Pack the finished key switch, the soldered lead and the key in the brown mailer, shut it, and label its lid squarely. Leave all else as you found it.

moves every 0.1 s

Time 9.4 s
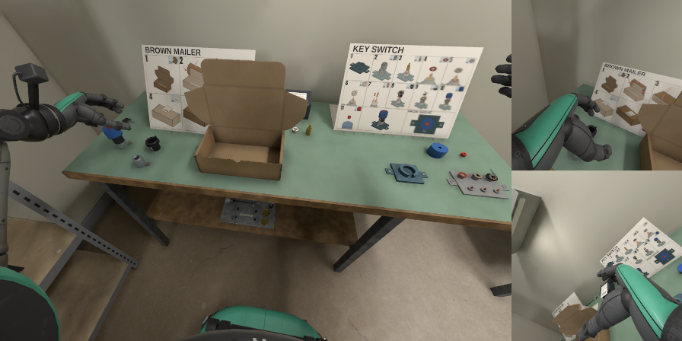C550 R595534322412503547547502588096t515488623i521606624m504606625r487607622l472604602e600587217 L405575361555568549556514418063t515492625i524414626m506414625r490460566l479461559e398592245 E509543

L455537510499480494500t500497500i500501500m500502500r499500500l501500500
L455537510500480494500t500504500i500498500m500499500r500500501l500500501
L455536510501480494500
L455536509501480494500
L455535509501480494500m500499500
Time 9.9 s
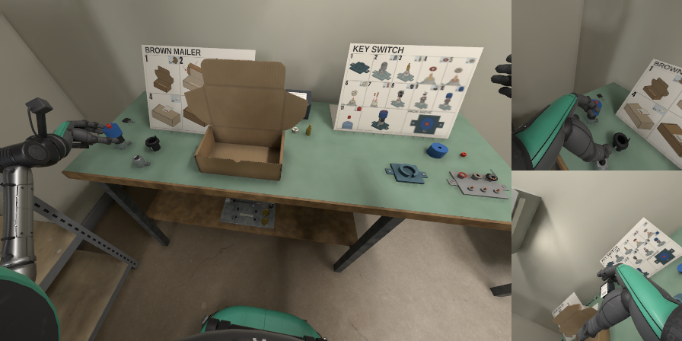C550 R595534322412503547547502588096t515488623i521606624m504606625r487607622l472604602e600587217 L382594366542562566581506442063t515492624i524414626m506414625r490460566l478461560e407597244 E509543

L455534510502480494500
L460532512503482495500
L466528513503484496500
L477521515502488497500
L487515515501492498500
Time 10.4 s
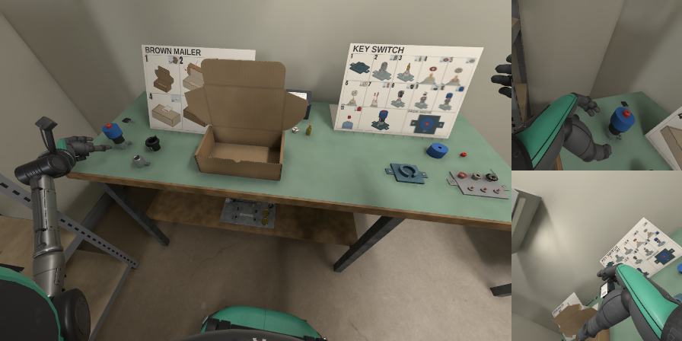C550 R595534322412504547547502588096t515488623i521606624m504606625r487607622l472604602e601587217 L364608373529557577594500465064t515493624i524414626m506414625r490460566l478461560e413599252 E509543

L495507511
hold
hold
L500499500
L501500502
L504504512
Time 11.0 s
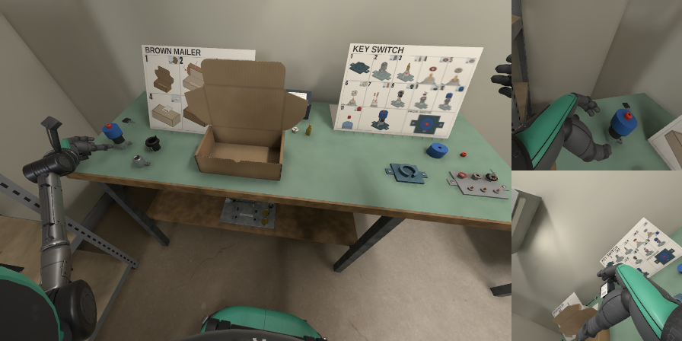C550 R595534322412503547547502588096t515488623i521606624m504606625r487607622l472604602e600587217 L363610375527556578594500467064t515493624i524414626m506414625r490460566l478461560e414598255 E509543

L508507523
L510509527
L510509525
L509508522
L507506519
